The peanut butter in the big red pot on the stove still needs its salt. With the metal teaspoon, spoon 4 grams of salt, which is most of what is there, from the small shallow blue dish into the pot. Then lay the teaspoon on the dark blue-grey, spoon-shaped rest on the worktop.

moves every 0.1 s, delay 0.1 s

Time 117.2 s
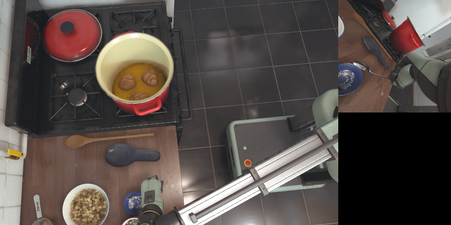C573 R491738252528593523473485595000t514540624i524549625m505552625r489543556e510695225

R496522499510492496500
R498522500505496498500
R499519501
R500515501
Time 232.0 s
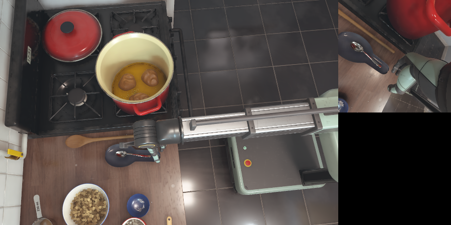C573 R494737280517578440506560580037t515521625i523573626m506572625r490540566e513680293

R514461488486502504500
R512466489488502503500
R509474492491501502500
R507480494494501501500
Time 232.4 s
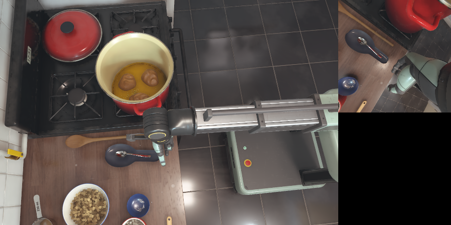C573 R499725276512569428505572570037t515521625i523573626m506572625r490540566e520672296

R504488497
hold
hold
hold
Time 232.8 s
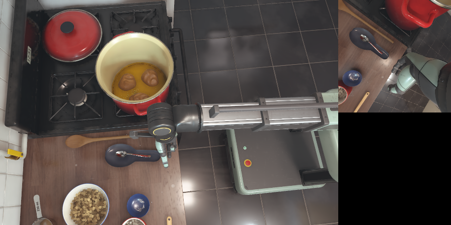C573 R500721275512566426505574567037t515521625i523573626m506572625r490540566e521670297

hold
hold
hold
hold
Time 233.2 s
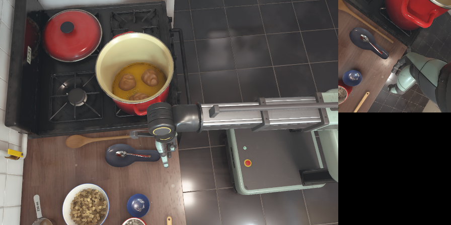C573 R500721275512566426505574567037t515521625i523573626m506572625r490540566e521670297

hold
hold
hold
hold
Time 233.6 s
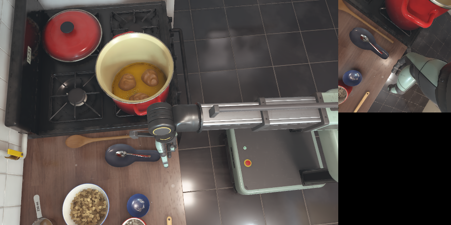C573 R500721275512566426505574567037t515521625i523573626m506572625r490540566e521670297

hold
hold
hold
hold
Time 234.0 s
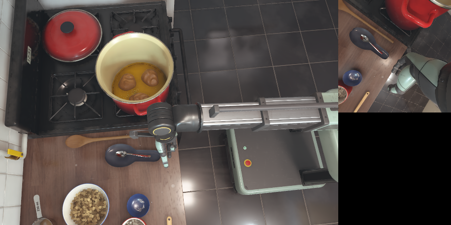C573 R500721275512566426505574567037t515521625i523573626m506572625r490540566e521670297

hold
hold
hold
hold
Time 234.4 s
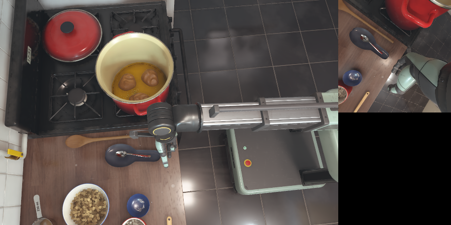C573 R500721275512566426505574567037t515521625i523573626m506572625r490540566e521670297

hold
hold
hold
hold
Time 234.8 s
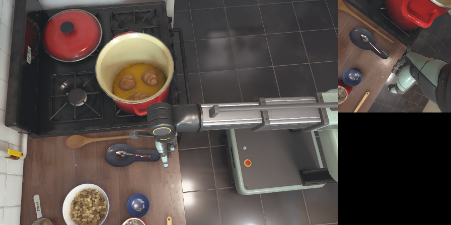C573 R500721275512566426505574567037t515521625i523573626m506572625r490540566e521670297

hold
hold
hold
hold
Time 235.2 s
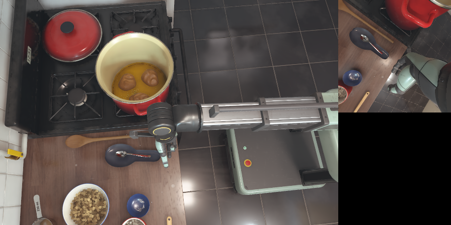C573 R500721275512566426505574567037t515521625i523573626m506572625r490540566e521670297

hold
hold
hold
hold
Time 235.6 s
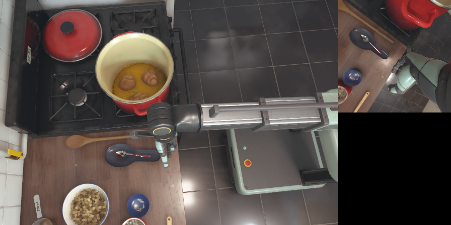C573 R500721275512566426505574567037t515521625i523573626m506572625r490540566e521670297

hold
hold
hold
hold
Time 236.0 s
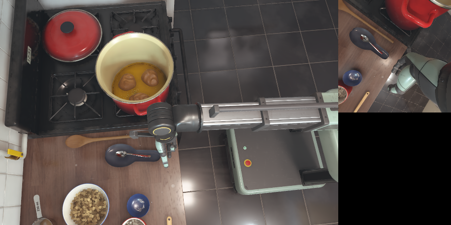C573 R500721275512566426505574567037t515521625i523573626m506572625r490540566e521670297

hold
hold
hold
hold
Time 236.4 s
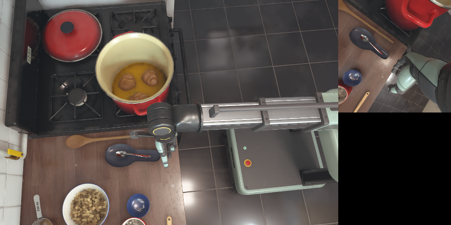C573 R500721275512566426505574567037t515521625i523573626m506572625r490540566e521670297

hold
hold
hold
hold
